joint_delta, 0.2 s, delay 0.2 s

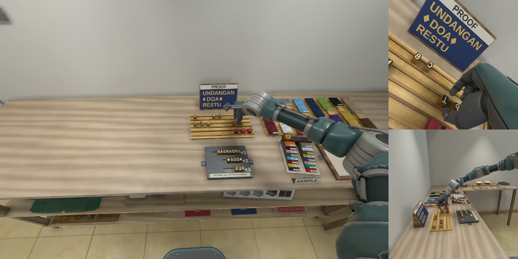R joints 64 49 -82 83 47 -49 49, 651 -234 61, 0 0 -100, 100 0 0, 13, tips 15 27 124, 15 67 126, 7 43 74, -10 40 66, -21 39 59. Torso joints 736. Base. Camera 130 -8 651, 62 -3 -78, -5 -100 0

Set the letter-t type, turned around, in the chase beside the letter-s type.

R492484499469498516493500t500500500i499500500m499500499r500500500l500500499 B500500500
